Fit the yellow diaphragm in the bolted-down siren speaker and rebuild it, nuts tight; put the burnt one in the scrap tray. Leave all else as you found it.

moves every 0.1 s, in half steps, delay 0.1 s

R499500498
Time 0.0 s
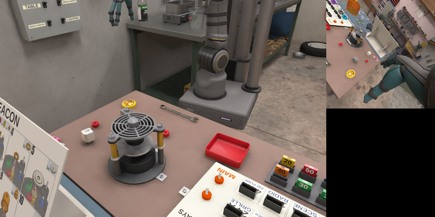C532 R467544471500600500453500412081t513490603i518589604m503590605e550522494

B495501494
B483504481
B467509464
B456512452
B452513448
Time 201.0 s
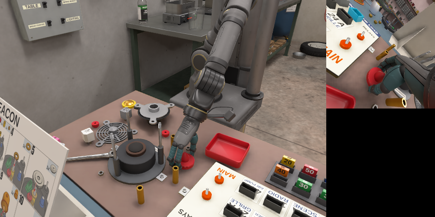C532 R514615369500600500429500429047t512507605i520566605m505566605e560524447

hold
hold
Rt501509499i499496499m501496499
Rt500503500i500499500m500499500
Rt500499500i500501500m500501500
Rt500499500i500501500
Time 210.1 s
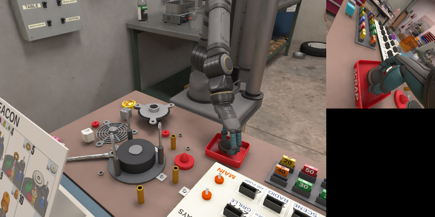C532 R546611378500600500515500401048t512507605i520568605m505568605e546516466

R498520501
hold
hold
hold
hold
Rt499505500i500497500m500498500
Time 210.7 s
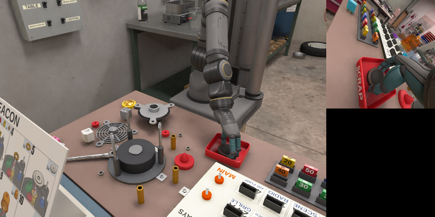C532 R546614378500600500515500401048t512507605i520568605m505568605e542517463

Rt500502500i500499500m500499500
Rt500499500i500501500m500501500
Rt500499500i500502500m500501500
Rt500498500i500502500m500502500
Rt500497500i500503500m500503500
Rt500496500i500504500m500504500
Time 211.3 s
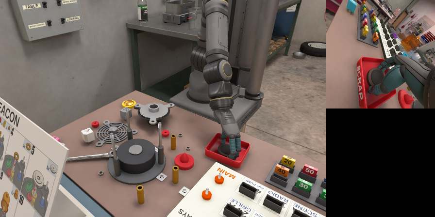C532 R546614378500600500515500401051t512505605i520569606m505569605e542517463

Rt500498500
Rt501500500
Rt500501500
hold
Ri500503500m500503500
hold
Ri500502500
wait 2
R498480501t500498500i500501500m500501500
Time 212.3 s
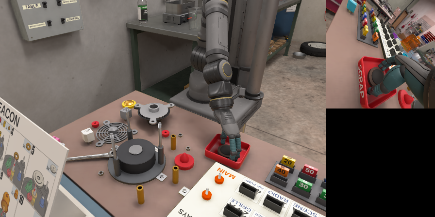C532 R546614378500600500515500401059t512503605i520576606m505575605e542517463

R498460501
R498440501m500501500
R500434500e560502537
R499430498
R496432502
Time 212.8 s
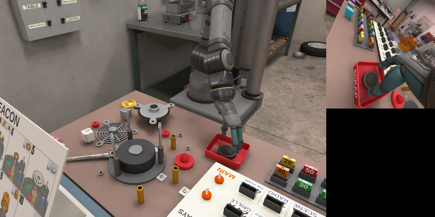C532 R546606378500600499515500401062t512502605i520576606m505576605e549516468

R483438512502504499500
R466446528502508499500
R438460554500514500500
R414476578500518500500
R397488594500520500500
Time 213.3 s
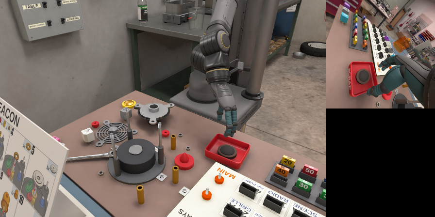C532 R540595383500600500510500401062t512502605i520576606m505576605e559518476

R389494600500522500500e543518533
R386498603502524499500
R382498605502524499500
R382500605502524499500
R381500606500524500500
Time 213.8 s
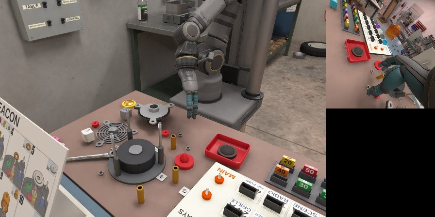C532 R519594402500600500495500400062t512502605i520576606m505576605e567521482

R383502607503526501500
R381500607503526501500e488492477
R381500607503526501500
R381500606503524501500
R381500606503526501500
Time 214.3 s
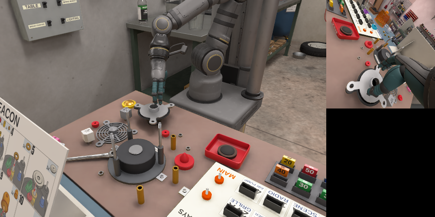C532 R496593423501600499479499402062t512502605i520576606m505576605e566520480

R381504607503524501500
R383514607503526501500
R388530602503524501500
R406560583503520501500
R429586562503514501500
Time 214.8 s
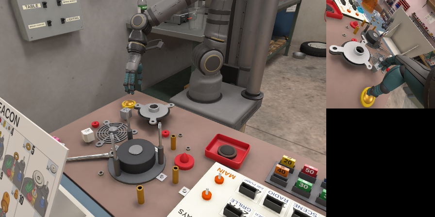C532 R474595442501600499463500407062t512502605i520576606m505576605e553517476

R456590539
R478574520
R491548509501504502500
R497526503
hold
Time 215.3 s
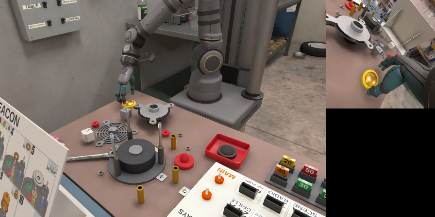C532 R467609449500600500459500409062t512502605i520576606m505576605e538516473

R500504500500500500500
hold
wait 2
R501512497
R503522497
R503530497
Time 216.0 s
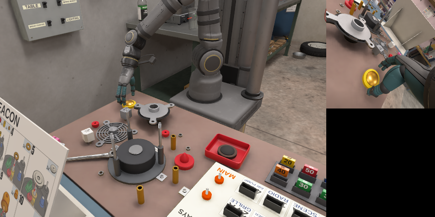C532 R467611449500600500459500409062t512502605i520576606m505576605e537516473

R501528497
R499520498
hold
hold
R500502500
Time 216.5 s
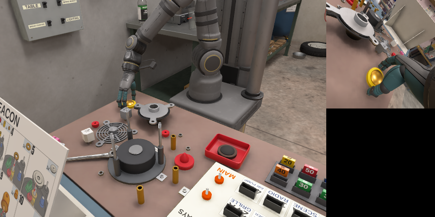C532 R467615448500600500459500409062t512502605i520576606m505576605e534517472

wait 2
Rt501501500i500498500m500497500
Rt501503500i500496500m500495500
hold
Rt500503500i500496500m500495500
Rt500503500i500496500m500495500
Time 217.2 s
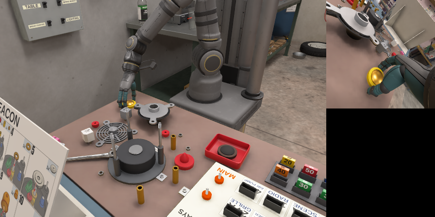C532 R467615448500600500459500409057t513504605i520573606m505573605e534517472

Rt500503500i500496500m500495500
Rt500503500i500496500m500495500
Rt500500499i500495500m500499500
Rt500499500i500495500
Ri500498500
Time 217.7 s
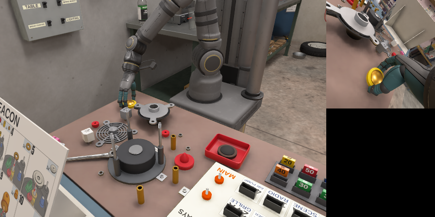C532 R467615448500600500459500409050t513506605i520568606m505568606e534517472

Rt500506500m500497499
Rt500510500i500499500m500496499
hold
Ri499497499m500495499
Ri499496499
